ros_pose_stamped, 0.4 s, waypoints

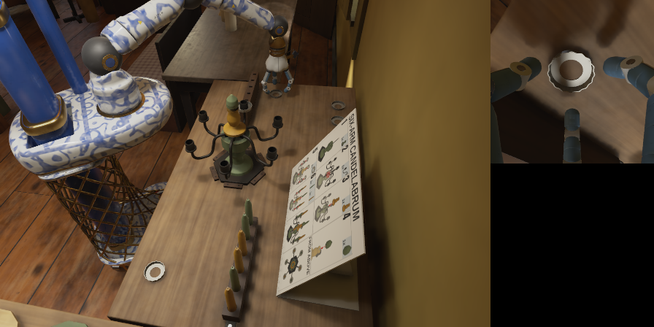R 655 10 799, -1 0 -100, -34 -94 0, 68, tips 0 -42 147, 37 21 147, -37 21 147. Base. Camera 111 -998 1551, 24 64 -72, 91 -40 -5
pose: {position: {x: 0.6548, y: 0.0101, z: 0.7986}, orientation: {x: -0.985, y: 0.170, z: 0.003, w: 0.000}}
gripper: {position: 0.0683}
thumb: {thumb_x: 0.0000, thumb_y: -0.0420, thumb_z: 0.1470}
index: {index_x: 0.0366, index_y: 0.0208, index_z: 0.1467}
middle: {middle_x: -0.0367, middle_y: 0.0211, middle_z: 0.1469}
base: {forward: 0.0000, left: 0.0000, turn_left: 0.000}

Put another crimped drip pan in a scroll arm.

pose: {position: {x: 0.6559, y: 0.0103, z: 0.7741}, orientation: {x: -0.985, y: 0.172, z: 0.004, w: 0.002}}
gripper: {position: 0.0680}
index: {index_x: 0.0363, index_y: 0.0207, index_z: 0.1461}
middle: {middle_x: -0.0367, middle_y: 0.0210, middle_z: 0.1470}
base: {forward: 0.0003, left: 0.0002, turn_left: 0.000}
